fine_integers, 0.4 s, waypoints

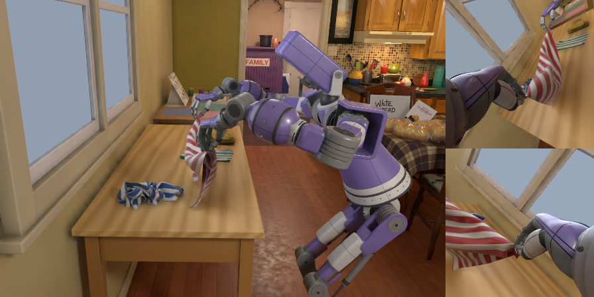R 616 -315 1068, 35 14 -93, 86 35 38, 0, tips 15 44 122, 22 57 125, 4 56 124, -13 53 122. L 543 221 1084, 17 -17 -97, -65 72 -24, 0, tips 15 -45 122, 21 -57 125, 4 -52 123, -13 -51 121. Base. Camera 517 1385 1450, -1 -95 -30, -100 1 2
61563,-31498,106843,16063,23972,4670,0,1538,4366,12198,2169,5705,12510,382,5625,12356,-1267,5303,12176,54272,22140,108363,-10964,28249,-3389,0,1514,-4514,12157,2090,-5706,12503,431,-5239,12302,-1273,-5144,12130,0,0,0

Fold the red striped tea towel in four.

55935,-32075,103491,16563,24620,3543,0,1671,5278,11843,2072,4909,12179,390,5497,12294,-1268,5298,12178,51596,21725,105455,-10367,28840,-2784,7,1655,-5353,11854,2027,-4815,12189,435,-5231,12359,-1274,-5223,12131,1,-14,0
